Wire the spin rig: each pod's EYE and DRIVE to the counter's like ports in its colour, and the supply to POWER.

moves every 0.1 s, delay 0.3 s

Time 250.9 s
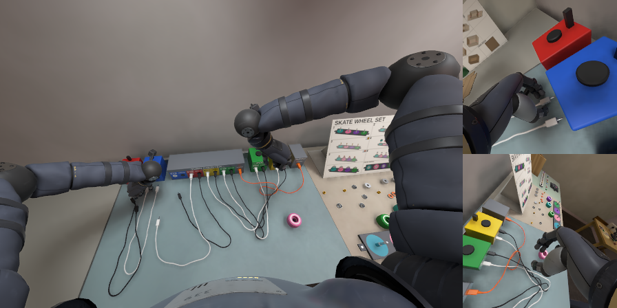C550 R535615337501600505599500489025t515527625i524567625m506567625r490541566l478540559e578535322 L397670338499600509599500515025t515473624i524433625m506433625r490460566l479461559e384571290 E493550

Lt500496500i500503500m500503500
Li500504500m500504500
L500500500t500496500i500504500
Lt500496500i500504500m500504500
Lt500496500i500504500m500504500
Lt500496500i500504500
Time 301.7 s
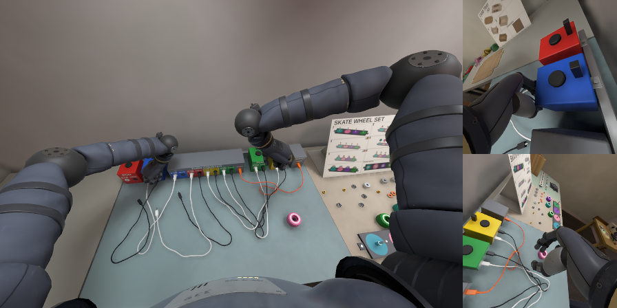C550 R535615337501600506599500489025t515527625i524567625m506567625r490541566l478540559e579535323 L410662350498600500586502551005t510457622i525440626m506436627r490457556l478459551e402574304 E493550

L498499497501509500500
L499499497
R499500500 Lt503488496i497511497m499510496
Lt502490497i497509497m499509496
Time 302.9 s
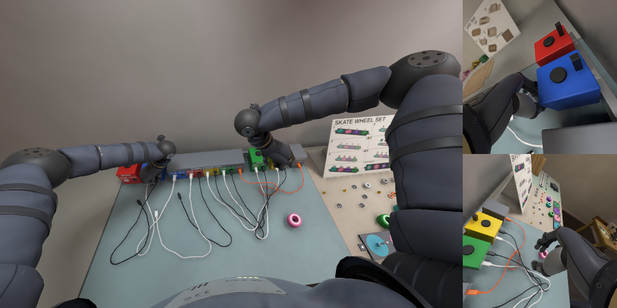C550 R535615337501600505599500489025t515527625i524567625m506567625r490541566l478540559e578535322 L409661347499600502594501535006t513463624i525442626m506441626r490458557l478459551e396571300 E493550

L501482491t500504500m500497500l500500503
L502476480t500501500i499500500r500500502
R500499499 L504474472t500499500m500501500
L504479469e481482487
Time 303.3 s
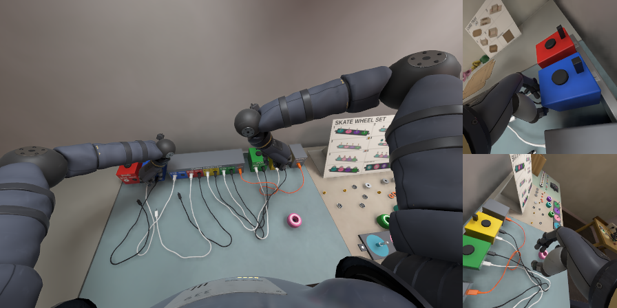C550 R535615337501600505599500489025t515527625i524567625m506567625r490541566l478540559e578535321 L409659346499600502594501535026t515474624i524433625m506433625r490460565l479461559e395570299 E493550

L503485471
L502491478
L502494486
L501497492
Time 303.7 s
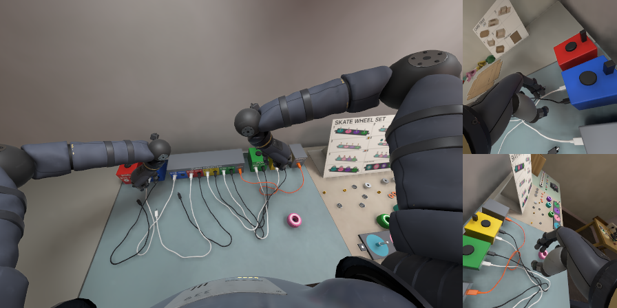C550 R535615337501600505599500489025t515527625i524567625m506567625r490541566l478540559e578535322 L410648335499600503594500535025t515473624i523433625m506433625r490460566l479461559e387562295 E493550

hold
hold
L500500500
hold
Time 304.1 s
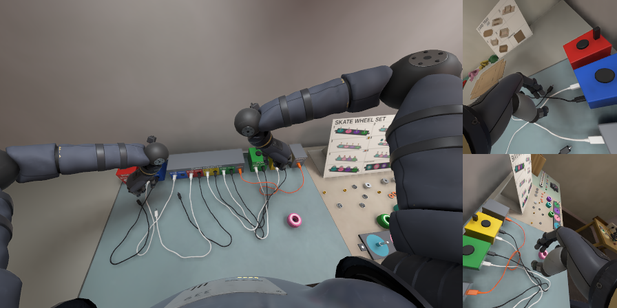C550 R535615337501600505599500489025t515527625i524567625m506567625r490541566l478540559e578535322 L411646329498600502594501535025t515473624i523433625m506433625r490460566l479461559e384560292 E493550

hold
L504502487500499500500
L509504472501498500500
L514508457501497500500
L516512450501496500500
L514519456502497500500
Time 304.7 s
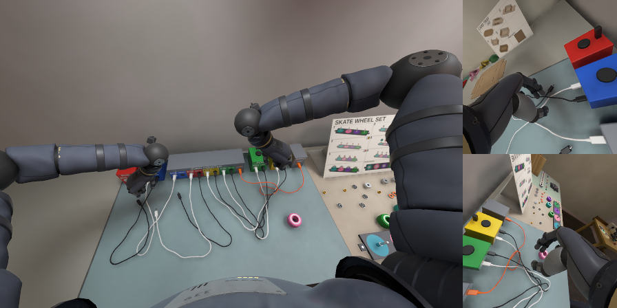C550 R535615337501600505599500489025t515527625i524567625m506567625r490541566l478540559e578535322 L411646328498600502593501536025t515473624i523433625m506433625r490460566l479461559e383561291 E493550

L511525468501497500500
L506524484
L501518497
L499511501
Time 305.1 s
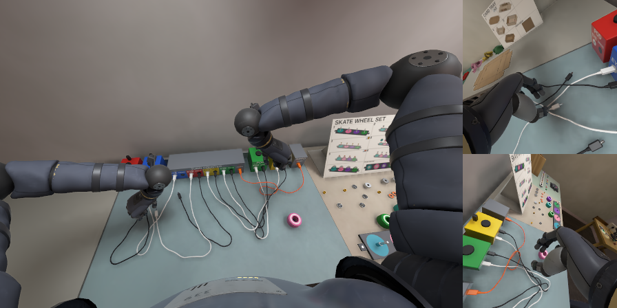C550 R535615337501600505599500489025t515527625i524567625m506567625r490541566l478540559e578535322 L418652308498600505592500540025t515473624i523433625m506433625r490460566l479461559e381566288 E493550

hold
L500501500
hold
hold
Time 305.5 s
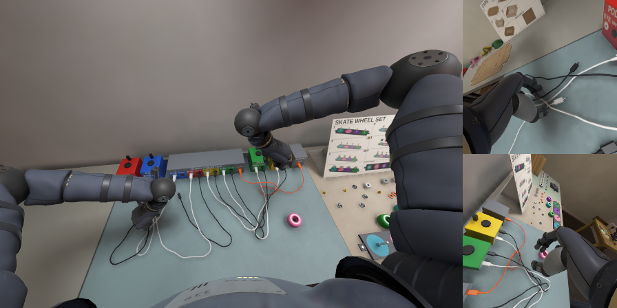C550 R535615337501600505599500489025t515527625i524567625m506567625r490541566l478540559e578535321 L419660303498600505591500542025t515473624i523433625m506433625r490460566l479461559e382571288 E493550

hold
L497501511
L493504522
L492505526
L493505526
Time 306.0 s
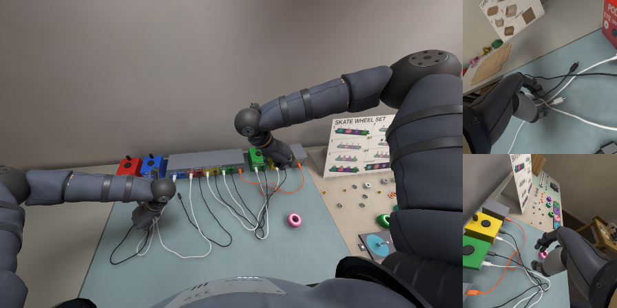C550 R535615337501600505599500489025t515527625i524567625m506567625r490541566l478540559e578535322 L419661304498600504591500542025t515473624i523433625m506433625r490460566l479461559e382571288 E493550

L494508523501501500500
L495512517
L497513509
L499511503
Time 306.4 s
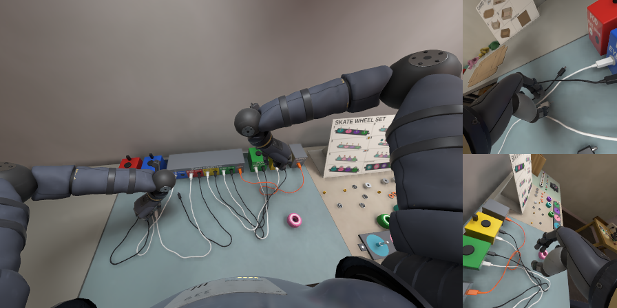C550 R535615337501600505599500489025t515527625i524567625m506567625r490541566l478540559e578535322 L416663314498600504591500542025t515473624i523433625m506433625r490460566l479461559e384571290 E493550

L500508500
L500505499
L501502496
L503500492
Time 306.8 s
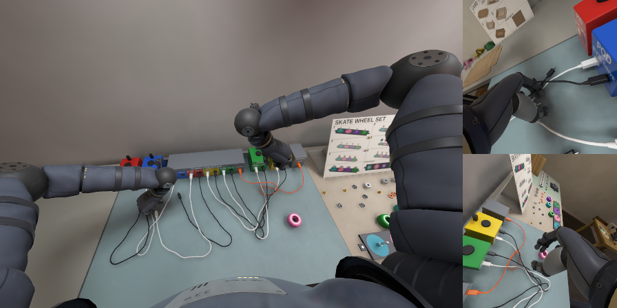C550 R535615337501600505599500489025t515527625i524567625m506567625r490541566l478540559e578535322 L415668319498600505591500541025t515473624i523433625m506433625r490460566l479461559e387574292 E493550

L504500489e500498500
L504500487
L505500485m500499501
L505500485
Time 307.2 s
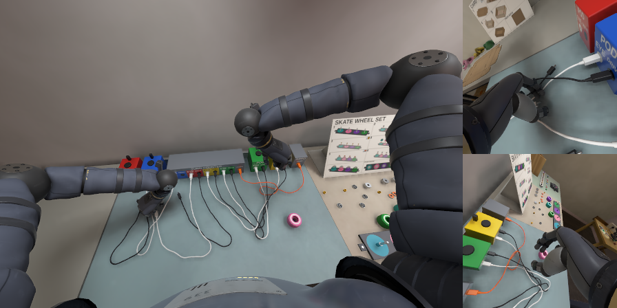C550 R535615337501600505599500489025t515527625i524567625m506567625r490541566l478540559e578535322 L415669317498600505591500541025t515473624i523433625m506434625r490460566l479461559e387575292 E493550

L504500488
L503501491
hold
hold
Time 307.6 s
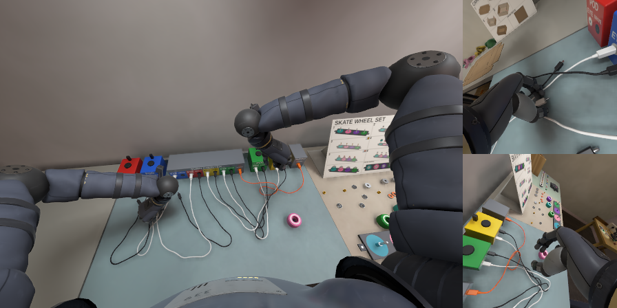C550 R535615337501600505599500489025t515527625i524567625m506567625r490541566l478540559e578535322 L417669311498600505591500541025t515473624i523433625m506433625r490460566l479461559e386575291 E493550

L500502499
hold
hold
L500501499t500496500i500503500m500503500
L499501499t500495500i500504500m500504500
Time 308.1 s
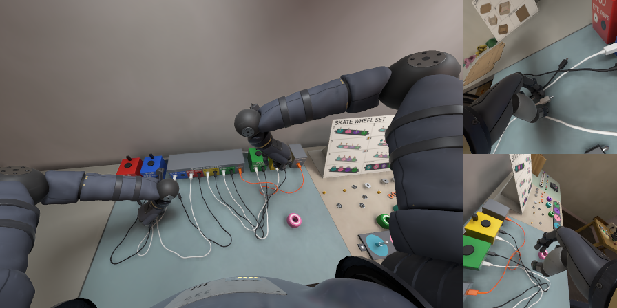C550 R535615337501600505599500489025t515527625i524567625m506567625r490541566l478540559e578535322 L418670309498600505591500541025t515473624i523433625m506434625r490460566l479461559e386575291 E493550

Li500504500m500504500
L500500500t500496500i500504500m500504500
Lt499496500i500504500m500504500
Lt499496500i500504500m500504500
Lt500496500i500504500m500504500
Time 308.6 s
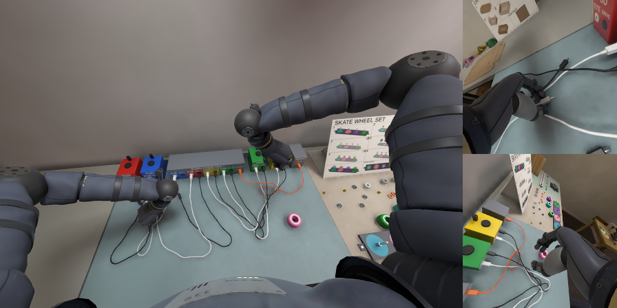C550 R535615337501600505599500489025t515527625i524567625m506567625r490541566l478540559e578535322 L418670309498600505591500541016t516469624i523438625m506438625r490460566l479461559e386575291 E493550

Lt500495500i500504500m500504500
L498498503t500500499i500499500m500504500
L497495507t501493498i499502499m500502499r500500499
L496491511t501487495i499505498m499504497r500500497l500500498
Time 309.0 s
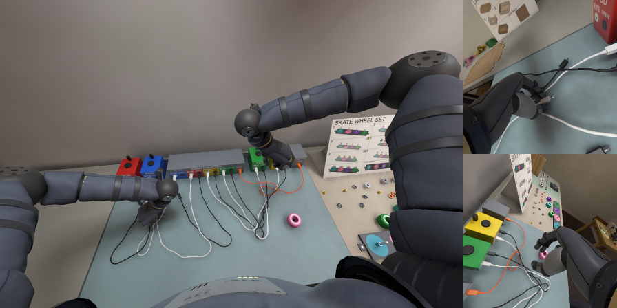C550 R535615337501600505599500489025t515527625i524567625m506567625r490541566l478540559e578535322 L418669309498600505591500541009t515466625i524442625m507442625r490460566l479461559e385575290 E493550

L496488513t501486496i499506498l501500497
L496486512r500500497
L497486510m500505498r500500497l501499497
L498491506r500500497
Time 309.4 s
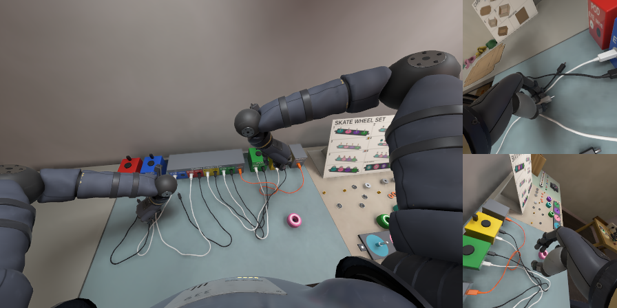C550 R535615337501600505599500489025t515527625i524567625m506567625r490541566l478540559e578535322 L416667312498600505591499541007t515464624i523442625m506443625r490460564l479461558e385574290 E493550

Lt501488496i499507498r500500497l500500498
Lr500500497l500500498
Lt502487496m500506498l500500498
L499499499m500506497r500499497l500499498
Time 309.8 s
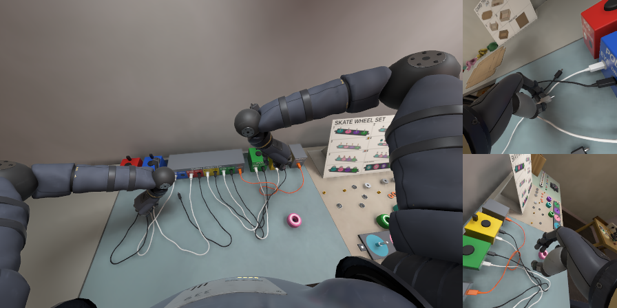C550 R535615337501600505599500489025t515527625i524567625m506567625r490541566l478540559e578535322 L415662316498600505591500541006t515463624i524442625m506443625r490460561l479460555e384570291 E493550

L492495497499501500500t502486495i499508497m499507497l500499498
L482491494497502499500
L470487491497502498500t501485495r499499499l500499499
L461485488497502499500i498508497
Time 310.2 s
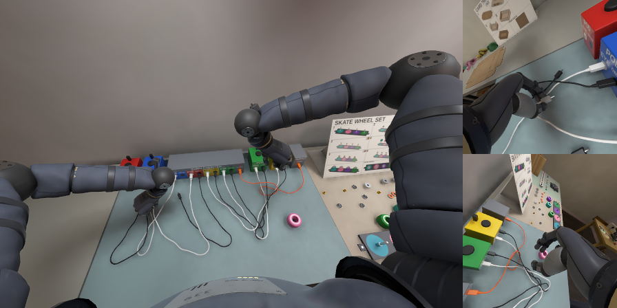C550 R535615337501600505599500489025t515527625i524567625m506567625r490541566l478540559e578535322 L414662316498600505591500541006t515463624i524442626m507443625r491459558l479460552e384570290 E493550

L455488487498502499500m500507497r499498499
L454493489t502484494i498509497
L454499496501502501500
L457503504504504502500
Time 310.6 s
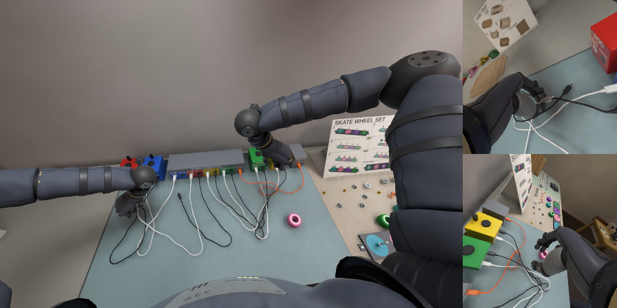C550 R535615337501600505599500489025t515527625i524567625m506567625r490541566l478540559e578535322 L400656311500600501593500538006t515463624i524442625m506443625r490459556l478459551e375565282 E493550

L467504512507505502500t502483494m499508496e491502481
L478503518509506502500e495504488
L488502516507506502500
L494501511505504502500
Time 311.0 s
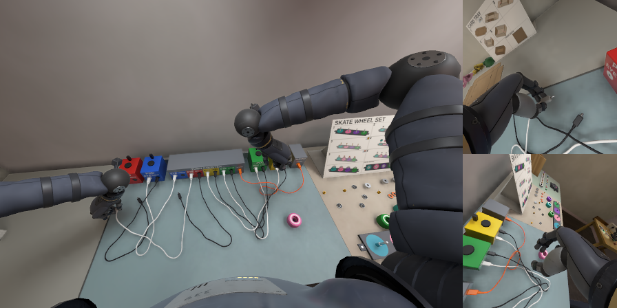C550 R535615337501600505599500489025t515527625i524567625m506567625r490541566l478540559e578535322 L381656311500600504594499534006t515463624i524442625m506443625r490457556l478458551e367561268 E493550

L498500506503502501500
L500500503
L500500501
hold
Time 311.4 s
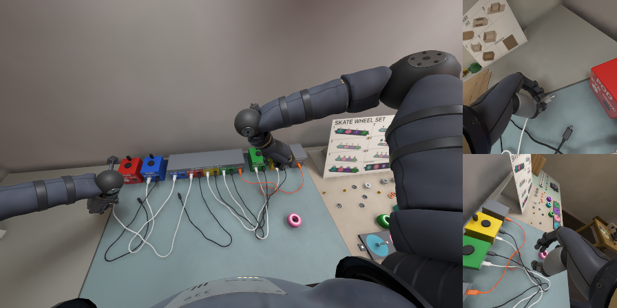C550 R535615337501600505599500489025t515527625i524567625m506567625r490541566l478540559e578535322 L376657318498599514596498527006t515463624i524442626m506443625r490457556l478458551e365562265 E493550

hold
L499502510497500500500
L499504520493500499500
L500505523492499499500
L499505522492499499500
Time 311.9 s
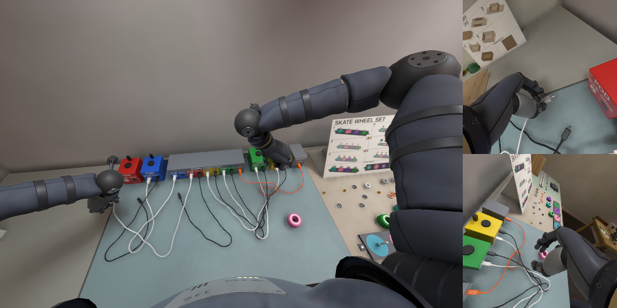C550 R535615337501600505599500489025t515527625i524567625m506567625r490541566l478540559e578535322 L376657318498599514596498526006t515463624i524442626m506443625r490457556l478458551e365562265 E493550

L498506525491500499500
L498506528490500499500
L499504524493500499500
L499502518496500500500
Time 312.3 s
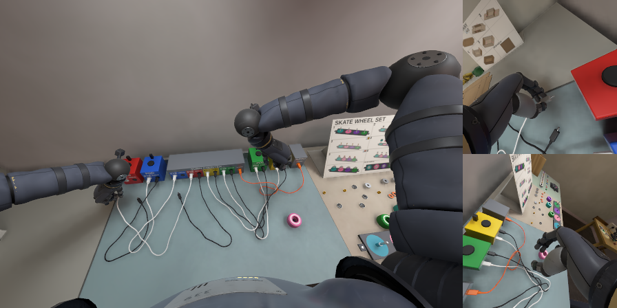C550 R535615337501600505599500489025t515527625i524567625m506567625r490541566l478540559e578535321 L375659327499600503596500527006t515463624i524442626m506443625r490457556l478458551e370564275 E493550

L499500512
L499499507
L499499505
L499500505
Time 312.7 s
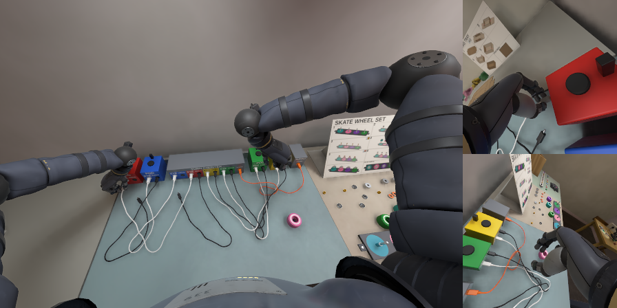C550 R535615337501600505599500489025t515527625i524567625m506567625r490541566l478540559e578535321 L375661337501600492596502527006t515463624i524442626m506443625r490457556l478458551e378567285 E493550

L499500504
L500500504
hold
hold
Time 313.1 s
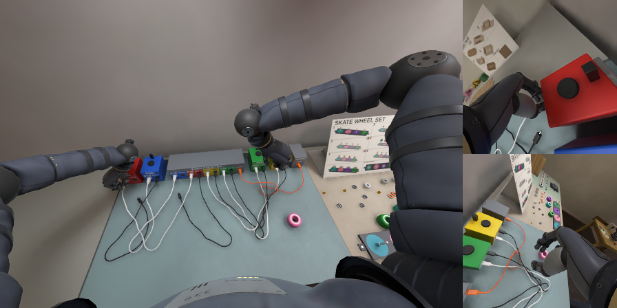C550 R535615337501600505599500489025t515527625i524567625m506567625r490541566l478540559e578535322 L374661340500600492596502527006t515463624i524442625m506443625r490457556l478458551e380568287 E493550

hold
L500500504501498500500
L501500507501496500500
L502500510500496500500
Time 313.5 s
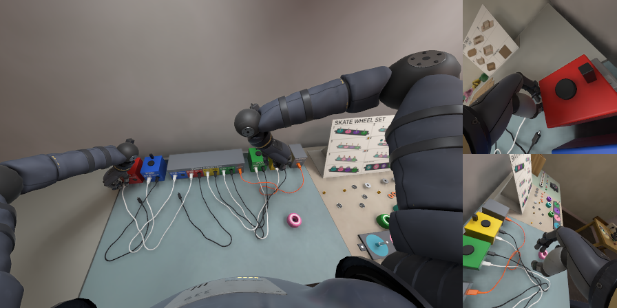C550 R535615337501600505599500489025t515527625i524567625m506567625r490541566l478540559e578535322 L374661341500600491596502527005t514463624i524442625m506443625r490457556l478458551e381568288 E493550

L502501511500495500500
L502500513501495500500
L503500515501496500500
R500501502 L504501516501495500500
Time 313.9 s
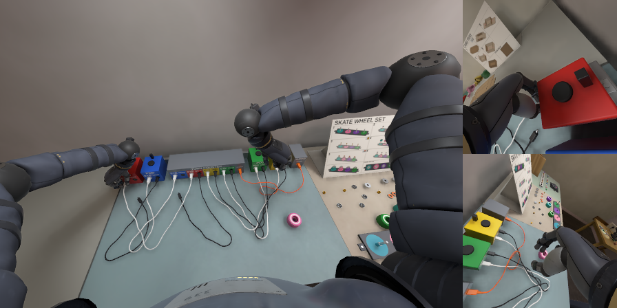C550 R535615337501600505599500489025t515527625i524567625m506567625r490541566l478540559e578535322 L374661342501600491594502533005t513462624i524442626m505443625r490457556l478458551e382569290 E493550

L504501517502495500500
R501502504 L503501518502499499500
L503501519501503499500
R500502505499501500500 L504500520501500499500
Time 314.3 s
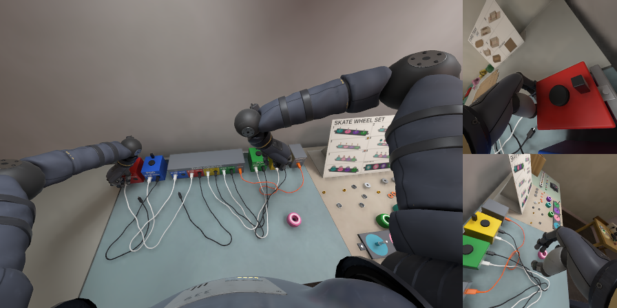C550 R535615337501600506599500489025t515527625i524567625m506567625r490541566l478540559e578535323 L375661345501600490592503540005t511460623i524441626m505440626r490457556l478458551e386572294 E493550

L505499520501495499500
L505499520
L504499521500500500500
hold
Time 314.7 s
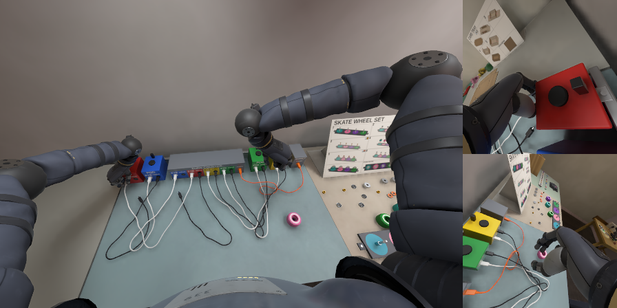C550 R535615337501600506599500488025t515527625i524567625m506567625r490541566l478540559e579535324 L375661346501600492591502541004t509458623i524439626m505438626r490457556l478458551e386572295 E493550

L504499520
hold
hold
L502499514499504499500
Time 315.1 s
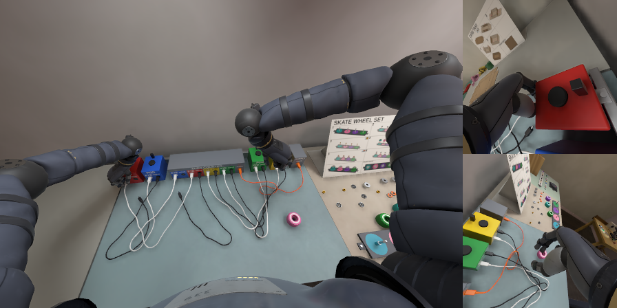C550 R535614337501600506599500488025t515527625i524567625m506567625r490541566l478540559e579535324 L375661346501600493590502543004t508457622i524439626m505437627r490457556l478458551e387572295 E493550

R499503506 L501500507499508499500
R499503506 L499500502499510500500
L498499498499511500500
R500501502500499500500 L499499496
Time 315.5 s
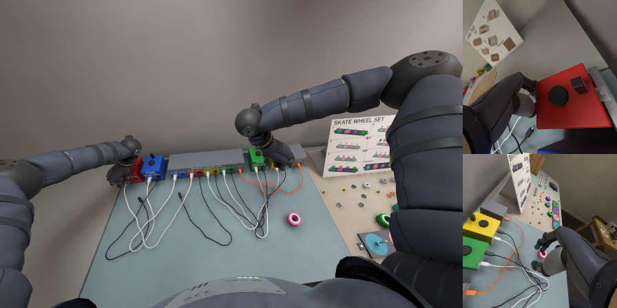C550 R535615337501600505599500488025t515527625i524567625m506567625r490541566l478540559e579535323 L375661345501600493592502539004t510457622i524439626m505438627r490457556l478458551e386571293 E493550

L500499497499502500500
R499500500 L499500497
L499500497
hold
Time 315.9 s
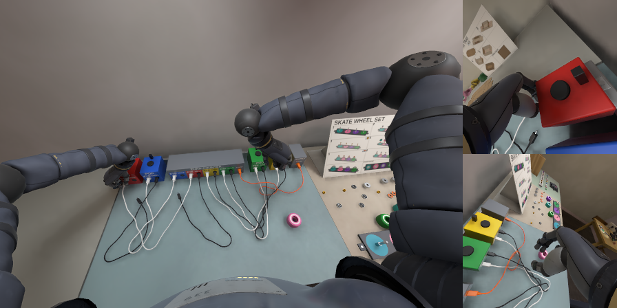C550 R535615337501600505599500489025t515527625i524567625m506567625r490541566l478540559e579535322 L374661342500600493596502528005t513460623i525439626m506441626r490457556l478458551e381569288 E493550

hold
L499500500t503488495i498510496m500508496r500500501
L499499502t502497498i498503498m500501498r500501502l500501501
L499499502t502508500i500495499m501493499r500502505l501502506
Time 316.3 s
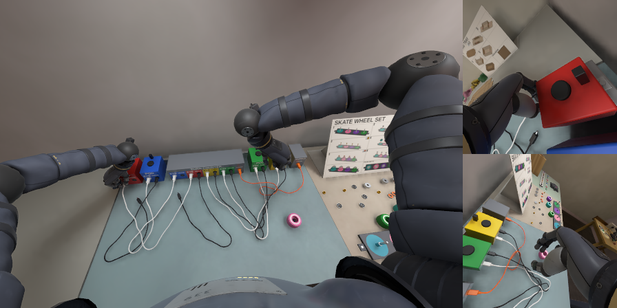C550 R535615337501600505599500489025t515527625i524567625m506567625r490541566l478540559e578535321 L374661342500600492596502527005t514461624i525440626m506442626r490457556l478458551e381569288 E493550

R501500499 L500498501t502511501i500493500m500491500r500502508l501502505
L501490497t502512501i500492500m501490501r500501507l500501503
L502482491t500507501i499496500m500495501l500500502
L502476481t500502500m500499500r500500502
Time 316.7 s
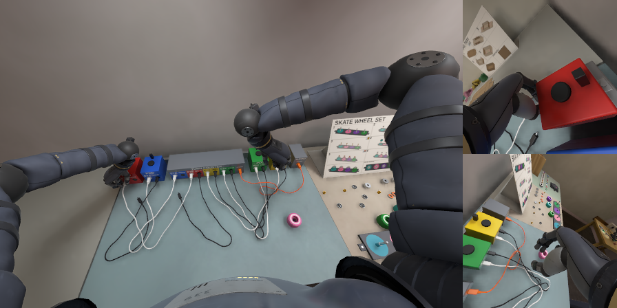C550 R535615337501600505599500489025t515527625i524567625m506567625r490541566l478540559e578535322 L374661343500600492596502528011t514465623i524439625m506439624r490459560l479460554e382569289 E493550

R501499499 L504474472m500501500
L504479469r500500501l500500502e481482477
L503485471
R499500501 L502490478
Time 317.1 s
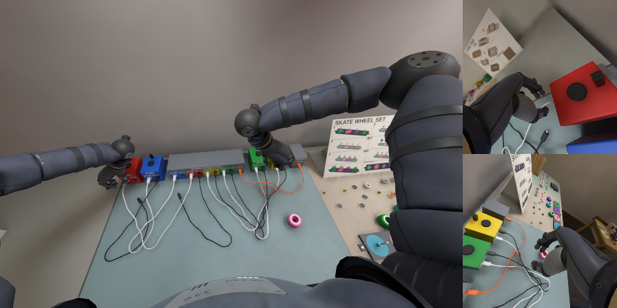C550 R535615337501600505599500489025t515527625i524567625m506567625r490541566l478540559e578535322 L375653337500600492596502528026t515474624i524433625m506432625r490460565l478461557e377564284 E493550

R499500501 L502494486l501500501
L501497493
L500499497
hold
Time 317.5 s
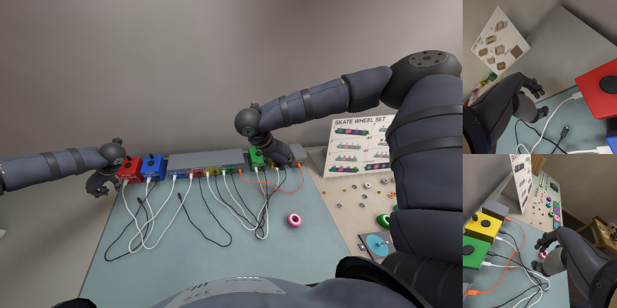C550 R535615337501600505599500489025t515527625i524567625m506567625r490541566l478540559e578535322 L376646326500600492596502528026t515473624i523433625m506433625r490460566l478461559e370558275 E493550

hold
hold
L499504509502500500500
L497509519504499500500
L496515527507497501500
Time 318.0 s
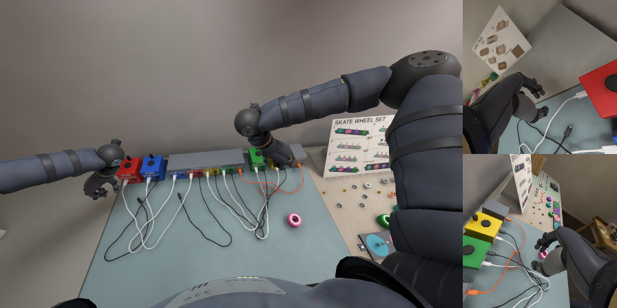C550 R535615337501600505599500489025t515527625i524567625m506567625r490541566l478540559e578535322 L376646324500600492596502528026t515473624i523433625m506433625r490460566l479461560e369558274 E493550

L495520531508497501500
L496524527506498501500
L497524519504499501500
L499520511
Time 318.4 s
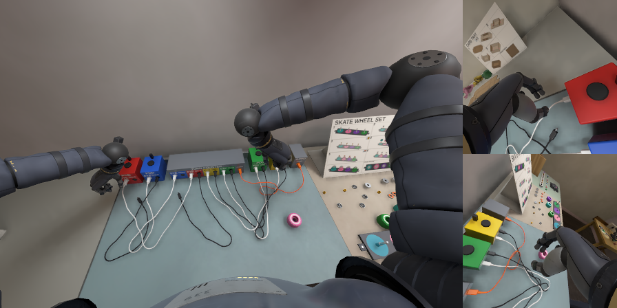C550 R535615337501600505599500489025t515527625i524567625m506567625r490541566l478540559e578535322 L375651334500600499595501530026t515473624i523433625m506433625r490460566l479461560e372560278 E493550

L499514505
L500507502
L500502500
hold
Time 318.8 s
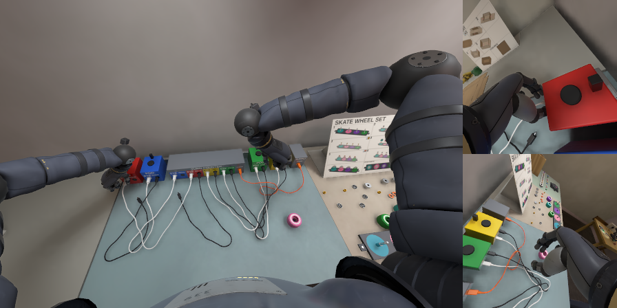C550 R535615337501600505599500489025t515527625i524567625m506567625r490541566l478540559e578535322 L374661341499600504595500532026t515473624i523433625m506433625r490460566l479461560e378567284 E493550

hold
L500500500
hold
Lt500497500i500503500m500504500
Lt500496500i500504500m500505500
